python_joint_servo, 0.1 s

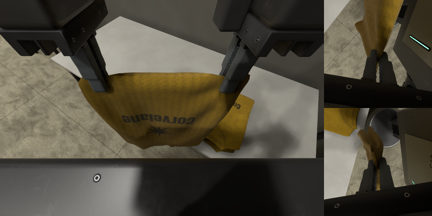R joints 147 22 -84 128 -62 64 127, 251 -103 481, -14 0 -99, -99 0 14, 8. L joints 145 21 -81 127 -65 64 -54, 252 97 481, -14 0 -99, -99 0 14, 7. Torso joints 753. Base. Head 0 60. Camera 116 0 632, 50 0 -87, 0 -100 0
right.servo_j([2.564, 0.389, -1.465, 2.227, -1.083, 1.121, 2.213])
right.gripper.move(0.008)
left.servo_j([2.530, 0.370, -1.422, 2.213, -1.131, 1.113, -0.936])
left.gripper.move(0.007)
torso.move(0.753)
base.move(0.000, 0.000, 0.000)
head.move(-0.001, 1.050)

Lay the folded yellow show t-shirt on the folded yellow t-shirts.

right.servo_j([2.565, 0.387, -1.462, 2.226, -1.082, 1.122, 2.219])
right.gripper.move(0.004)
left.servo_j([2.531, 0.373, -1.419, 2.217, -1.129, 1.114, -0.934])
left.gripper.move(0.004)
base.move(-0.020, 0.001, -0.125)
